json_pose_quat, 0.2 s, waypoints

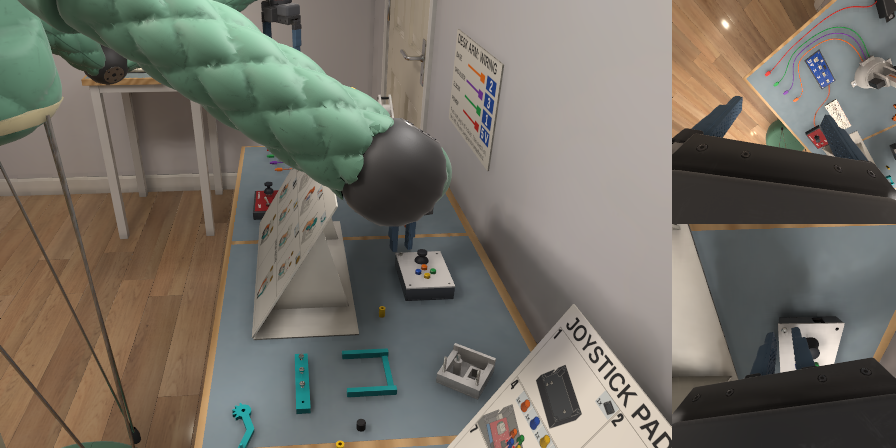R 677 -402 860, 0 0 -100, 88 -47 0, 22. L 906 236 1119, 2 1 -100, 0 -100 -1, 110. Base. Camera -167 -1056 1503, 61 62 -49, 71 -70 0
{"right": {"position": [0.677, -0.402, 0.860], "rotation": [0.000, 0.859, 0.512, -0.001], "gripper": 0.022}, "left": {"position": [0.906, 0.236, 1.119], "rotation": [0.003, -1.000, 0.001, -0.008], "gripper": 0.110}, "base": [0.000, 0.000, 0.000]}

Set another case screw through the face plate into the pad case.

{"right": {"position": [0.656, -0.415, 0.888], "rotation": [-0.001, 0.826, 0.564, -0.001]}}
